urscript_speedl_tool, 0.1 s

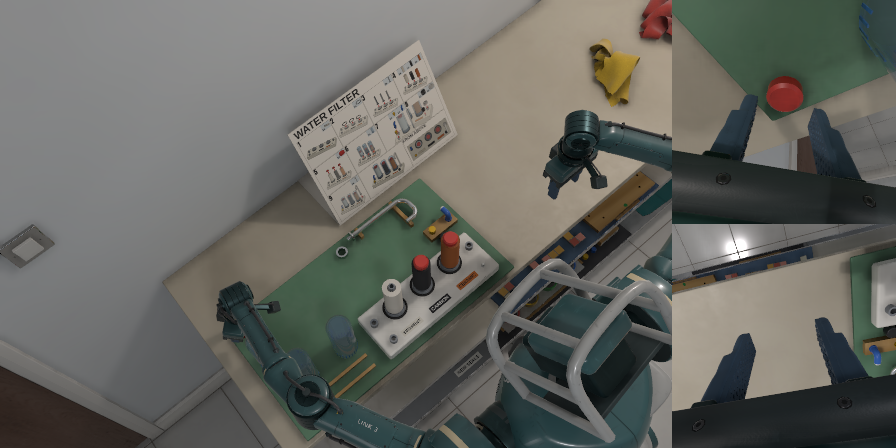R 327 1330 769, 0 100 0, -78 0 -62, 54. L -446 1522 541, -24 97 3, -11 0 -99, 46. Base. Camera 2393, -12 88 47, 99 13 0

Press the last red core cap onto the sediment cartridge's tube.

speedl(in_tool([0.000, 0.000, 0.000, 0.00, 0.00, 0.00]), a=5) # right
rq_move(129) # right
speedl(in_tool([0.015, 0.000, 0.069, 0.00, 0.00, 0.00]), a=5) # left
rq_move(147) # left
set_base([0.000, 0.000, 0.00])
